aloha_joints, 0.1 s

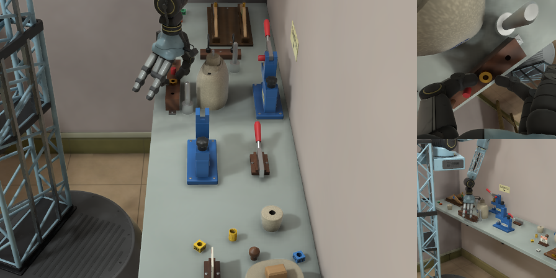R joints -38 80 14 118 41 -22 114, 301 332 55, -1 -1 -100, -38 -92 1, 33, tips 0 -29 158, 30 123 159, 0 27 160, -30 125 157. Torso joints 862. Base. Camera 1033 -1218 1136, -29 74 -61, 93 37 1
[-0.660, 1.390, 0.247, 2.062, 0.708, -0.377, 1.997, 0.21, 0.000, -0.029, 0.158, 0.030, 0.123, 0.159, 0.000, 0.027, 0.160, -0.030, 0.125, 0.157, 0.862, 0.000, 0.000, 0.000]

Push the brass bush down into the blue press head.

[-0.658, 1.401, 0.248, 2.053, 0.706, -0.380, 1.996, 0.22, 0.000, -0.030, 0.158, 0.030, 0.125, 0.157, 0.000, 0.027, 0.160, -0.030, 0.125, 0.157, 0.862, 0.000, 0.000, 0.000]
